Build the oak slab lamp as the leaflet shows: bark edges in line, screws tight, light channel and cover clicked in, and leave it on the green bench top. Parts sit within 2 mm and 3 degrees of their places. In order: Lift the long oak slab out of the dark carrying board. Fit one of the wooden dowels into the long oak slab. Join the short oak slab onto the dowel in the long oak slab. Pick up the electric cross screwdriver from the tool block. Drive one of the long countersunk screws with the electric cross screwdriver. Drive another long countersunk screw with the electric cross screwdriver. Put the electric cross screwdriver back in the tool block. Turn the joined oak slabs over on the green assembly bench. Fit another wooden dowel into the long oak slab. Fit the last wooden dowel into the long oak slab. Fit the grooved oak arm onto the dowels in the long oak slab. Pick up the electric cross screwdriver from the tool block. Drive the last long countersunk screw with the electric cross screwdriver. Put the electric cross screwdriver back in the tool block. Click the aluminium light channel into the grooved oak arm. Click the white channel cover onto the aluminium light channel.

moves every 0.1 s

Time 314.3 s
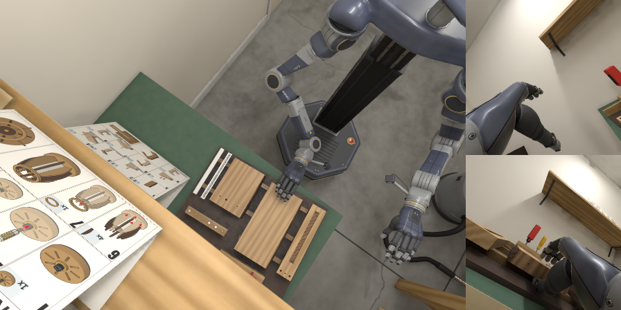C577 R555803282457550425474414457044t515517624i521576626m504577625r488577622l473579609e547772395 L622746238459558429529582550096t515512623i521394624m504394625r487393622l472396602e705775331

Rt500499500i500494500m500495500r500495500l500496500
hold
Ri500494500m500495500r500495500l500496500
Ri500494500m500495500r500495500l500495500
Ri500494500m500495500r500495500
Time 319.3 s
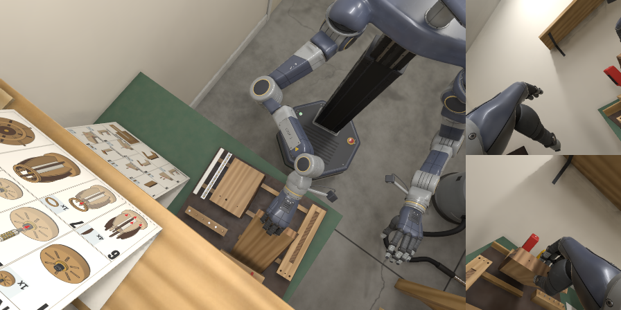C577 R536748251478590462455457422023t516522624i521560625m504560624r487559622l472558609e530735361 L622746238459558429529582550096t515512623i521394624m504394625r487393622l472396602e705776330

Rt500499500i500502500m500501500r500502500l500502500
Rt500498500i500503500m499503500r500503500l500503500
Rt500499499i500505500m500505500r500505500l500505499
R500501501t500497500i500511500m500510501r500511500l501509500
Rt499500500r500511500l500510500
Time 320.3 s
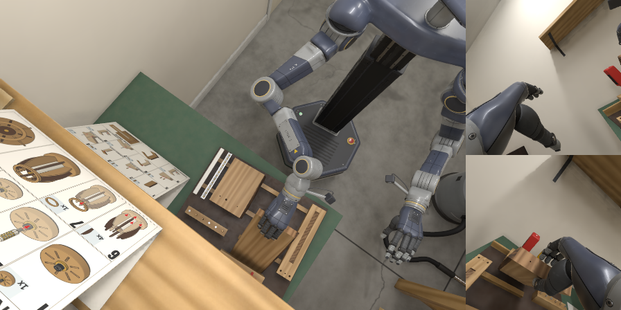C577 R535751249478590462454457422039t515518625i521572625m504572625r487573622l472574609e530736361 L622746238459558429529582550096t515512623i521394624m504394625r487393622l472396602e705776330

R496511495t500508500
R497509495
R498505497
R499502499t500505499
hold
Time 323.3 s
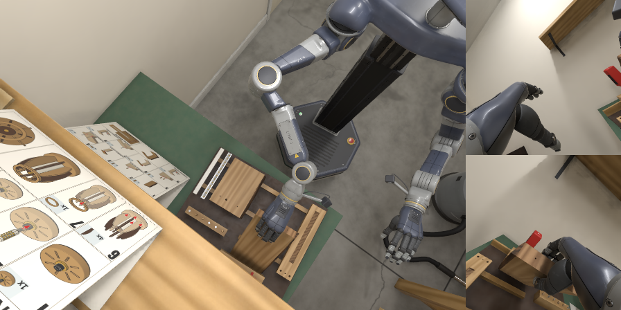C577 R534755247478590462454456423038t515519624i521572625m504572625r487573622l472575609e525708359 L622746238459558429529582550096t515512623i521394624m504394625r487393622l472396602e704775331

hold
Rt500504499
hold
Rt500505500
hold
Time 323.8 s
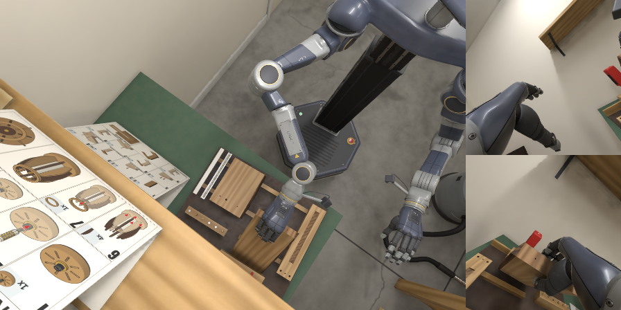C577 R534755247478590462454456422038t515519624i521572625m504572625r487573622l472575609e526705359 L622746238459558429529582550096t515512623i521394624m504394625r487393622l472396602e704776331

Rt500502500i500495500m500495500r500495500l500495500
Rt500501500
Rt500499500i500495500m500495500r500495500l500495500
Rt500501500i500495500m500495500r500495500l500495500
Ri500495500m500495500r500495500l500495500
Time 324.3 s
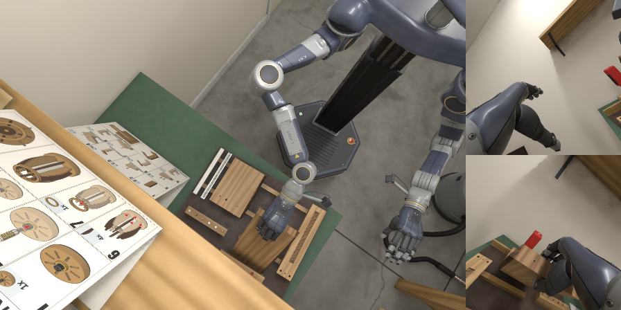C577 R534755247478590462454456422035t515516625i521565626m504565625r487566622l472568609e526705359 L622746238459558429529582550096t515512623i521394624m504394625r487393622l472396602e704776331

Rt500503500i500495500m500495500r500495500l500495500
Ri500495500m500495500r500494500l500495500
Ri500495500m500495500r500494500l500495500
Ri500494500m500495500r501494500l500495500
Ri500494500m500495500r501494500l500495500
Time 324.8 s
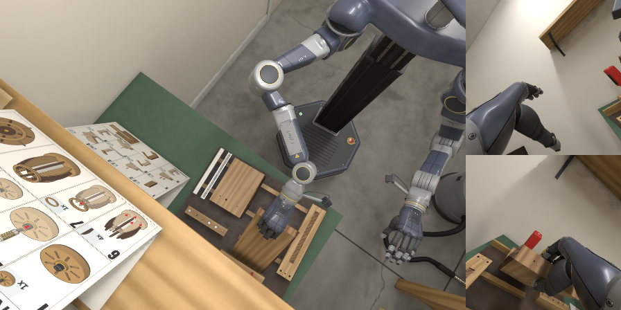C577 R534755247478590462454456422027t515515625i521557626m504558625r487557622l472560609e526705359 L622746238459558429529582550096t515512623i521394624m504394625r487393622l472396602e704776331

Ri500494500m500495500r500494500l500495500
Ri500496500m500495500r500495500l500495500
Ri500499500m500495500r500499499l500495500
Rt502527495i499489496m500496498r501497498l500495500
Rt504545486i498480490m500492495r501495498
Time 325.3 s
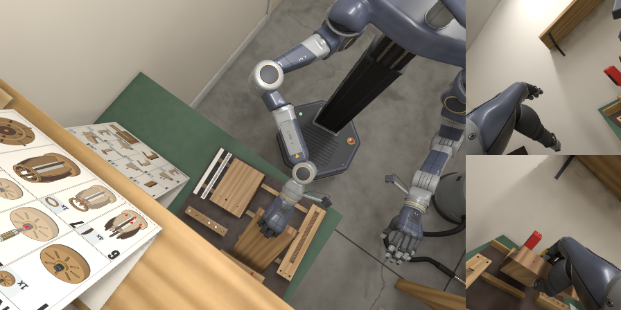C577 R534755247478590462455456423024t515516625i521554626m504554626r488554622l472552609e526705359 L622746238459558429529582550096t515512623i521394624m504394625r487393622l472396602e704776331

Rt506555477i497474486m501488492r501494497
R500499501t505553477i497473485l501497499
R500496501502500499500r501493497
R500491501504500497500t505551478l502497499
R500484500507501495500
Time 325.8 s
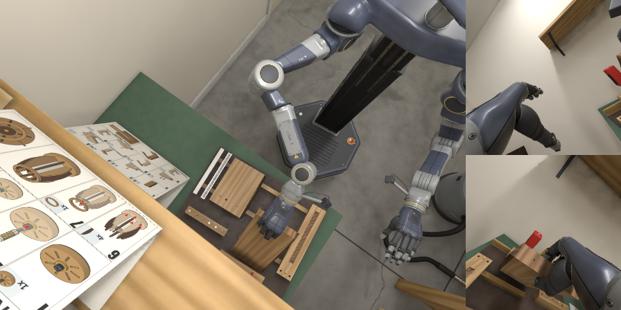C577 R534753247480591465454460421022t516518624i522555626m506555626r488554622l472552609e526704359 L622746238459558429529582550096t515512623i521394624m504394625r487393622l472396602e704776331

R500478501510501494500
R502474503512500492500
R503470503513500491500e510481492
R504470506514500491500m499486492e513482487
R506472509516500490500e514487488
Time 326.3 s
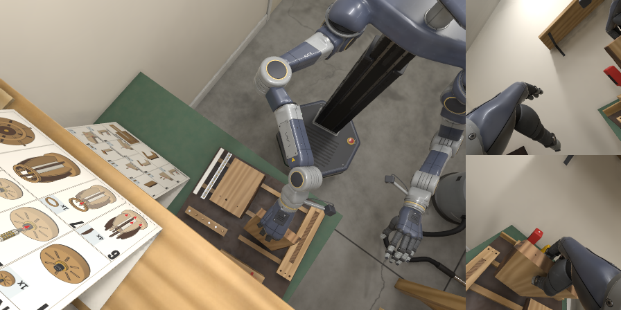C577 R535742249493599488450486414021t518519624i522556626m508555625r488553622l473551609e530695355 L622746238459558429529582550096t515512623i521394624m504394625r487393622l472396602e704776331

R506474511515500491500t502549479i497470484e514490488
R507474512513498492500e513491489
R508479514509495494500e506494495
R507485516506491496500e499496502
R506491519502488499500t500549479m497486492e490499512
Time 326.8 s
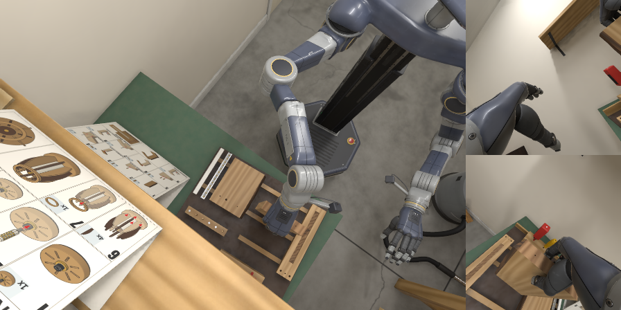C577 R539733256504600507459508409021t519519624i521556626m508554625r488552621l473550609e533691353 L622746238459558429529582550096t515512623i521394624m504394625r487393622l472396602e704776331

R506494520499485501500e485501517
R508496521497483502500e483504519
R508497521497483502500e484505520
R509498521497483502500e485507520
R510498520498482502500e487508519
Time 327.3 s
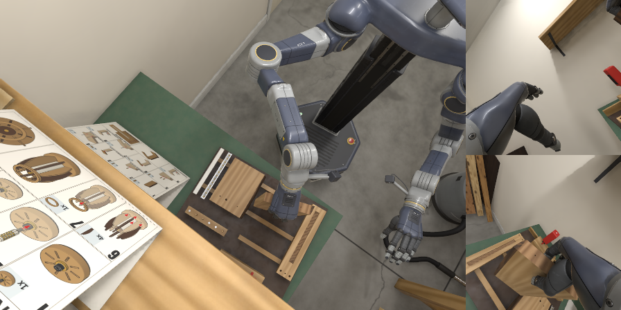C577 R543733266499600502489501401021t518519624i521555626m509554625r488552621l473550609e523693365 L622746238459558429529582550096t515512623i521394624m504394625r487393622l472396602e704776331

R511499520498482502500e489508517
R512499520498483501500t499550479m496485492l502499499e490509516
R513499520498483501500e491510515
R514499520498482501500e492512514
R515500520499482502500e494511511
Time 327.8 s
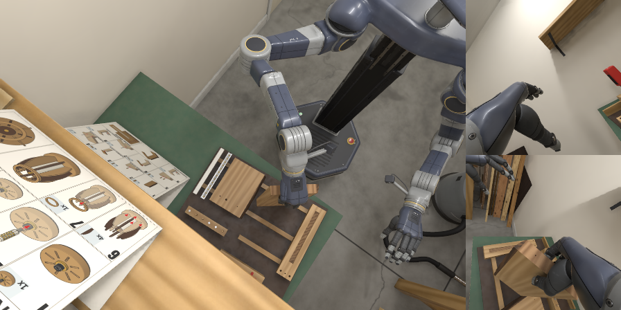C577 R549734276496600496523497403021t518519624i521555626m507554625r488552621l474550608e517699375 L622746238459558429529582550096t515512623i521394624m504394625r487393622l472396602e704776331

R515500520499482502500m498486492l501500500e495509510
R516499519499482501500e496510508
R516499518499482501500e497510506
R516499517500482501500e498511503
R516500516500482501500t499549479r501494497l499499499e499510501
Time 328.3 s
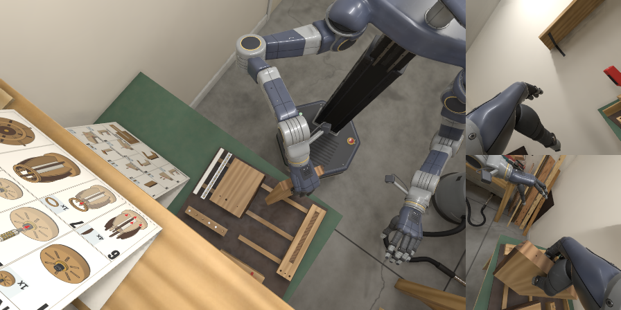C577 R557736285495600493554496416021t517519624i521555626m507554625r488552622l474551609e515704379 L622746238459558429529582550096t515512623i521394624m504394625r487393622l472396602e704775331

R516499515500482502500e500508499
R516498514501482502500e501507496
R516497513501482502500e502504495
R515497512501483502500e503503491
R514496511502483502500e504501490
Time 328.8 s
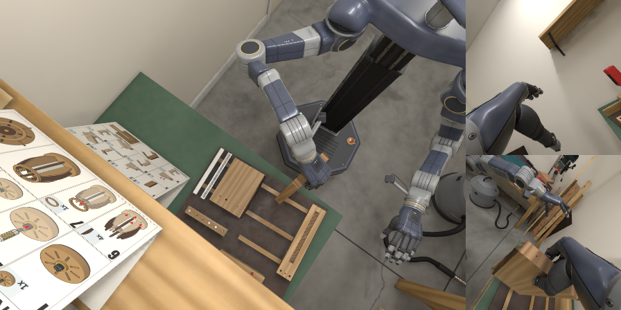C577 R564736292495600492579499438021t517519624i521555626m507554625r488553622l473551608e515708378 L622746238459558429529582550096t515512623i521394624m504394625r487393622l472396602e704776331

R513495509502482502500e505498488
R512495508502482502500e506498485
R512494508502482503500e507497484
R511493507503483503500e508494483
R510492506503483503500e509493482
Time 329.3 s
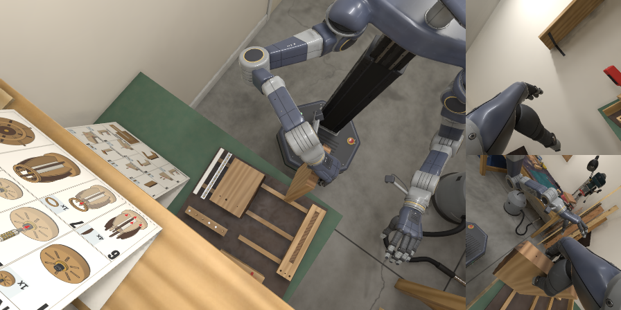C577 R570735296493600495595505468021t516519624i521555626m507554625r488553622l473551608e518707371 L622746238459558429529582550096t515512623i521394624m504394625r487393622l472396602e704776331

R509491504503482503500e510493482
R508491504503482503500e511492481
R508492504504483503500e512492481
R507491503504483503500e513491481
R506492503503485503500e512492484
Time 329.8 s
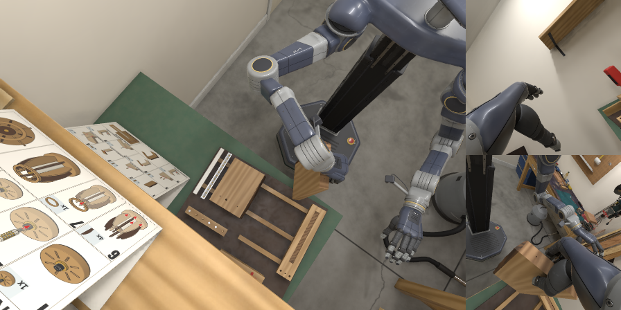C577 R574732297490599498599510501021t516519624i521555626m507554625r488553622l473551608e524704361 L622746238459558429529582550096t515512623i521394624m504394625r487393622l472396602e704776331

R505492503503488502500e511493486
R504494503502491502500e509494489
R503494502501494502500t499549479l500500501e506496494
Re504498495
hold
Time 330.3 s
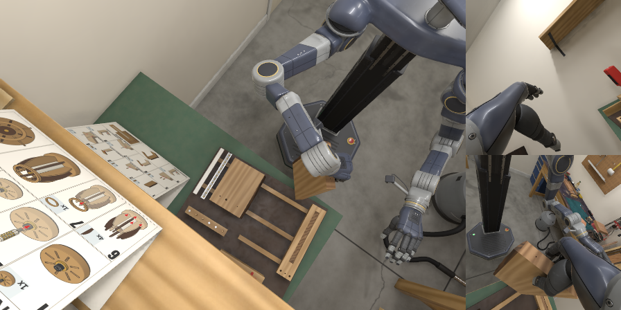C577 R575730297488599499598512513021t516519624i521555626m507554625r488553622l473552609e528702356 L622746238459558429529582550096t515512623i521394624m504394625r487393622l472396602e704776331

Rl501498499
hold
B500499500
B502494498
B505485495
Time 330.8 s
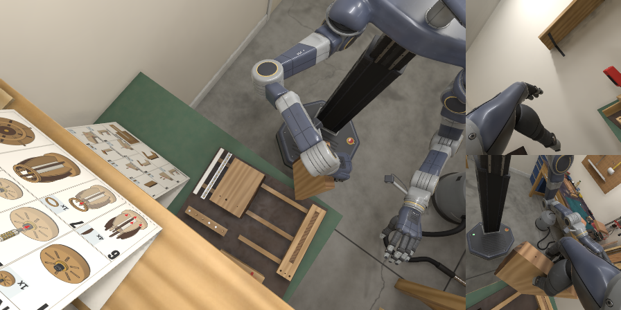C577 R574730298488599499598512512021t516519624i521555626m507554625r488553622l473551609e527702357 L621746238458558430529582550096t515512623i521394624m504394625r487393622l472396602e703775331

B509475491
B512466488
B514457485
B516450482
B518444480
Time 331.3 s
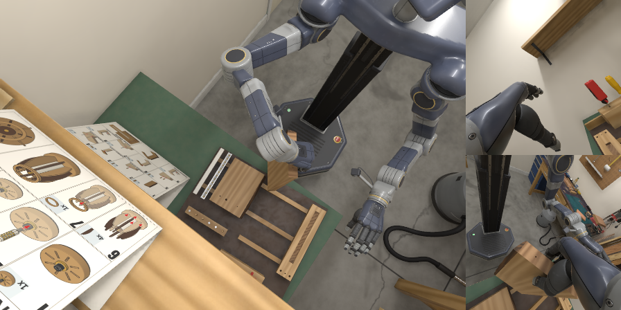C577 R545731307488599500599512507021t516519624i521555626m507554625r488553622l473551609e505702367 L588746245455558432532582548096t515512623i521394624m504394625r487393622l472396602e679775333

B520440479
B521437478
B521436478
B520437478
B520439478
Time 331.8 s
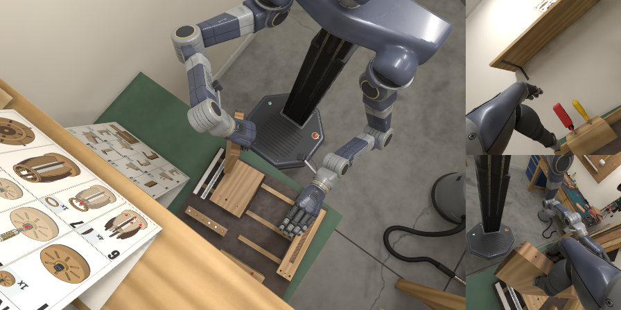C577 R503731323488599501599512499021t516519624i521555626m507554625r488553622l473551609e468702387 L541746258449558436536582545096t515512623i521394624m504394625r487393622l472396602e640775338

Ri497471483m498485491l500499500 B519443479
B517448482
B515454484
Ri496474486m496483490r500494497l500498499 B512462487
B510471490
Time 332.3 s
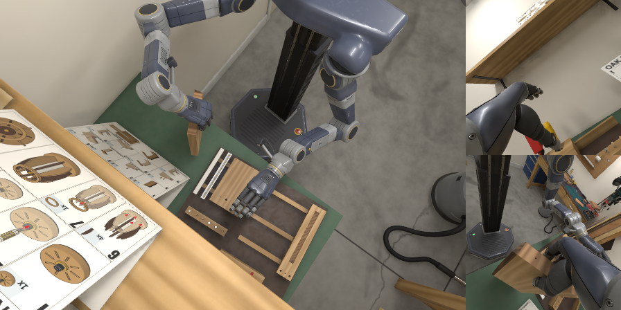C577 R472731339489599501599511493021t515518624i522554626m506554625r488553622l473552609e440702405 L507746271446558439539582543096t515512623i521394624m504394625r487393622l472396602e609775345

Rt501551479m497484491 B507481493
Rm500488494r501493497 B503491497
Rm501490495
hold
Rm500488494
